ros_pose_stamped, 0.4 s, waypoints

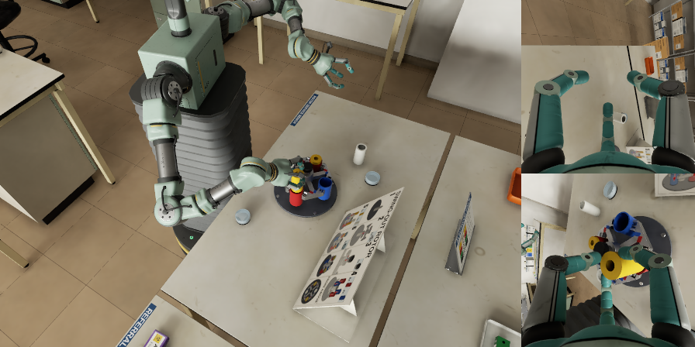R 485 -194 198, 44 65 -62, -35 -52 -78, 34, tips 0 -20 143, 25 11 145, -26 11 145. L 545 338 229, 80 18 -58, 56 13 82, 64, tips 0 40 147, 35 -20 147, -34 -20 147. Base. Camera 644 -963 1159, -23 59 -78, 95 31 -4
right_pose: {position: {x: 0.4846, y: -0.1944, z: 0.1982}, orientation: {x: -0.861, y: 0.264, z: -0.129, w: 0.414}}
right_gripper: {position: 0.0341}
right_thumb: {thumb_x: 0.0000, thumb_y: -0.0200, thumb_z: 0.1429}
right_index: {index_x: 0.0252, index_y: 0.0106, index_z: 0.1452}
right_middle: {middle_x: -0.0256, middle_y: 0.0109, middle_z: 0.1451}
left_pose: {position: {x: 0.5450, y: 0.3377, z: 0.2293}, orientation: {x: 0.554, y: 0.694, z: 0.361, w: 0.287}}
left_gripper: {position: 0.0635}
left_thumb: {thumb_x: 0.0000, thumb_y: 0.0398, thumb_z: 0.1469}
left_index: {index_x: 0.0346, index_y: -0.0201, index_z: 0.1468}
left_middle: {middle_x: -0.0341, middle_y: -0.0199, middle_z: 0.1467}
base: {forward: 0.0000, left: 0.0000, turn_left: 0.000}

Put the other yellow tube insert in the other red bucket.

right_pose: {position: {x: 0.4850, y: -0.1947, z: 0.1893}, orientation: {x: -0.861, y: 0.267, z: -0.129, w: 0.413}}
right_gripper: {position: 0.0195}
right_thumb: {thumb_x: 0.0000, thumb_y: -0.0200, thumb_z: 0.1432}
right_index: {index_x: 0.0150, index_y: 0.0086, index_z: 0.1417}
right_middle: {middle_x: -0.0149, middle_y: 0.0088, middle_z: 0.1416}
left_pose: {position: {x: 0.5453, y: 0.3379, z: 0.2301}, orientation: {x: 0.557, y: 0.690, z: 0.360, w: 0.288}}
left_gripper: {position: 0.0637}
left_thumb: {thumb_x: 0.0000, thumb_y: 0.0399, thumb_z: 0.1469}
left_index: {index_x: 0.0346, index_y: -0.0199, index_z: 0.1468}
left_middle: {middle_x: -0.0344, middle_y: -0.0200, middle_z: 0.1467}
base: {forward: -0.0001, left: 0.0002, turn_left: 0.000}
